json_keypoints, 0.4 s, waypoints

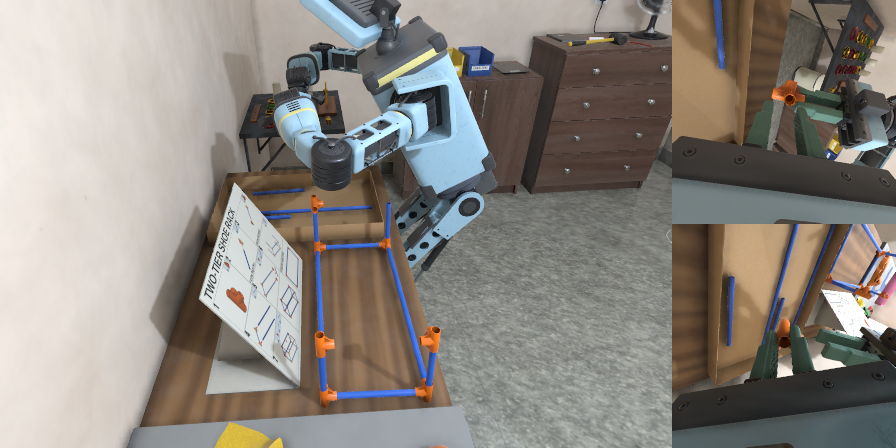R 414 -21 215, 3 71 -70, -52 61 60, 15. L 421 51 241, 1 -71 -71, 0 -71 71, 26. Base. Camera 314 1398 770, -1 -83 -55, -100 3 -3
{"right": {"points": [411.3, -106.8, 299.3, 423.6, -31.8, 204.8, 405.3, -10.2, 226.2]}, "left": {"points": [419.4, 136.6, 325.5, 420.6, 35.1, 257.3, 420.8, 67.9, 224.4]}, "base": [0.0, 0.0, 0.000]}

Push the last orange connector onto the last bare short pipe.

{"right": {"points": [411.0, -106.7, 299.2, 419.4, -27.2, 209.2, 408.9, -14.8, 221.4]}, "left": {"points": [420.1, 138.8, 327.1, 420.9, 37.5, 258.7, 421.0, 70.3, 225.9]}}
